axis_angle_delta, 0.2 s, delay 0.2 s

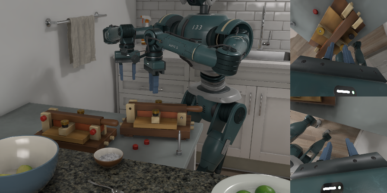R 394 -94 167, 0 1 -100, 91 -42 0, 44. L 408 133 169, 1 0 -100, -25 -97 0, 28. Base. Camera 1114 1145 543, -52 -79 -31, -83 55 -1

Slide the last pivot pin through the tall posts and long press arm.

right rotation: -0.98 0.17 -0.09 0.1
left position: 1.5 7.2 0.1; rotation: -0.01 0.00 1.00 14.5
base: 0.0 0.0 0.0
